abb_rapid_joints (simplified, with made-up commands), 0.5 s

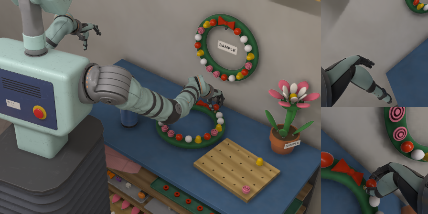R joints 39 26 -10 48 13 -55 56, 625 -410 743, 6 -14 -99, 88 -45 11, 20, tips 12 22 105, 20 54 106, 5 55 106. L joints 35 17 -12 108 41 -96 47, 570 146 970, 25 -5 -97, -95 16 -26, 81, tips 13 10 103, 18 -89 104, 3 -90 105. Torso joints 273. Base. Camera -930 -814 2021, 72 31 -63, 39 -92 0
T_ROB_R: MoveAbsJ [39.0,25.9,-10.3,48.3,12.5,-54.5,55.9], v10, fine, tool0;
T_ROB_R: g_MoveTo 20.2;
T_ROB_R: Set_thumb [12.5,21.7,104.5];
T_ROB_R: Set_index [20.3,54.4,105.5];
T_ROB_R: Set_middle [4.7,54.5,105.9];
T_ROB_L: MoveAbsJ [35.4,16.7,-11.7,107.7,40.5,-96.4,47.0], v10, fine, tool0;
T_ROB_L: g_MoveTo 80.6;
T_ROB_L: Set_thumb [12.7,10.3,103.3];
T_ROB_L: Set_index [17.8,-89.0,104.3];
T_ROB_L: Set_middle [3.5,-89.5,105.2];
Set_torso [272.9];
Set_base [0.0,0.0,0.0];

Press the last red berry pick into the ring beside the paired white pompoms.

T_ROB_R: MoveAbsJ [39.7,25.5,-10.7,46.1,11.8,-52.9,56.0], v20, fine, tool0;
T_ROB_R: g_MoveTo 4.7;
T_ROB_R: Set_thumb [14.5,40.6,98.5];
T_ROB_R: Set_index [18.3,45.4,101.5];
T_ROB_R: Set_middle [4.7,44.5,100.9];
Set_base [-0.2,0.0,0.0];
